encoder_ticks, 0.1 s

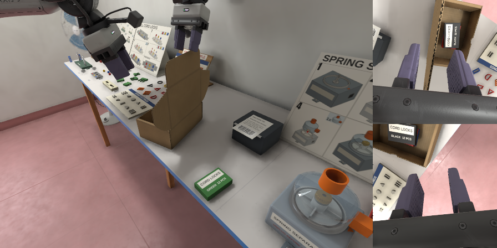R joints 49 44 -71 111 60 -71 14, 468 -146 282, 14 29 -95, 75 -66 -9, 36. L joints 26 10 -31 104 36 -100 -28, 494 44 310, 15 -37 -91, -94 -33 -2, 40. Torso joints 588. Base. Camera 962 -313 446, -66 48 -58, 62 79 -5
2610,2544,1236,3305,2734,1241,2208,36,2349,2157,1697,3236,2461,911,1727,40,588,0,0,2048

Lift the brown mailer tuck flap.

2609,2544,1235,3306,2729,1245,2199,36,2349,2158,1696,3236,2460,913,1726,40,588,0,0,2048
